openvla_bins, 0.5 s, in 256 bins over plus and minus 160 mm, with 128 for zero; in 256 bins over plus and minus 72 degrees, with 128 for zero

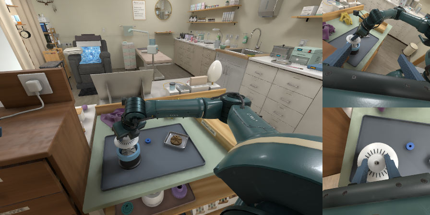R -146 117 586, -33 53 78, 77 -33 55, 38. L -300 69 241, 76 2 65, 61 32 -73, 110. Base. Camera 1356, 0 -86 -51

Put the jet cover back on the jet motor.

129 139 136 128 128 128 0 128 128 128 128 128 128 255 128 128 128
